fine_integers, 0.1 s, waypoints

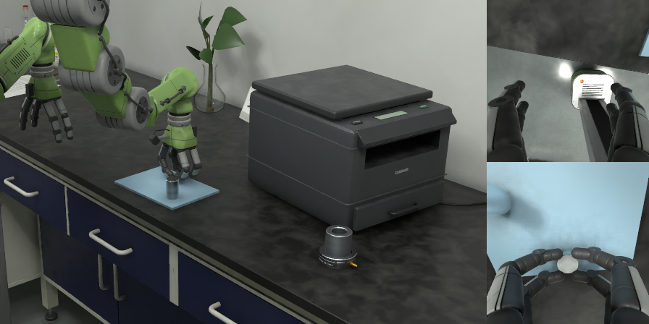R 548 -24 832, 0 0 -100, 16 99 0, 11, tips 18 -14 130, 18 13 131, -18 12 131, -18 -13 131. L 360 279 940, 0 0 -100, 0 -100 0, 126, tips 18 74 147, 18 -74 147, -18 -74 147, -18 74 147. Base. Camera -860 -1364 1630, 73 58 -36, 63 -78 2
54794,-2419,83227,-2499,-31278,-54,1057,1812,-1393,12982,1842,1264,13060,-1842,1239,13058,-1842,-1282,13061,36002,27924,93974,31408,2,-28,12610,1842,7401,14657,1842,-7409,14653,-1842,-7409,14653,-1842,7409,14653,0,0,0

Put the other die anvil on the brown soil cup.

54727,-2755,87825,-2503,-31304,-43,0,1811,-1013,12760,1842,384,12592,-1842,357,12584,-1842,-444,12585,36001,27916,93975,31418,3,-26,12610,1842,7402,14656,1842,-7410,14652,-1842,-7410,14652,-1842,7410,14652,-38,8,0
